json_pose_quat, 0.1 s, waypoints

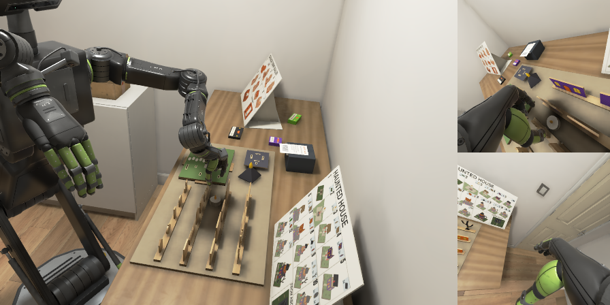R 534 -228 428, 0 0 -100, 100 0 0, 96, tips 15 -12 123, 21 106 124, 4 106 125, -13 107 122, -28 104 102. L 499 284 118, 0 0 -100, -6 -100 0, 32, tips 15 -14 125, 15 -79 125, 6 -44 75, -10 -40 66, -22 -39 60. Base. Camera 1039 -524 806, -45 73 -52, 83 56 7
{"right": {"position": [0.534, -0.228, 0.428], "rotation": [0.001, -0.707, -0.707, 0.001], "gripper": 0.096, "thumb": [0.015, -0.012, 0.123], "index": [0.021, 0.106, 0.124], "middle": [0.004, 0.106, 0.125], "ring": [-0.013, 0.107, 0.122], "little": [-0.028, 0.104, 0.102]}, "left": {"position": [0.499, 0.284, 0.118], "rotation": [0.001, -1.000, 0.029, 0.001], "gripper": 0.032, "thumb": [0.015, -0.014, 0.125], "index": [0.015, -0.079, 0.125], "middle": [0.006, -0.044, 0.075], "ring": [-0.010, -0.040, 0.066], "little": [-0.022, -0.039, 0.060]}, "base": [0.000, 0.000, 0.000]}

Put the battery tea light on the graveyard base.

{"right": {"position": [0.535, -0.228, 0.428]}, "left": {"position": [0.499, 0.285, 0.092], "rotation": [0.001, -0.999, -0.032, 0.001], "thumb": [0.014, -0.014, 0.125], "little": [-0.021, -0.039, 0.060]}}
